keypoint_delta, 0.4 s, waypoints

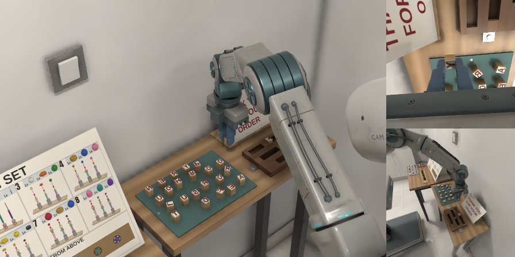R 61 988 1130, 0 100 0, 63 0 -77, 16. Base. Camera 1056, -2 64 76, 100 3 0

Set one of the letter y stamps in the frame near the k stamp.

R575505517511500488491501512
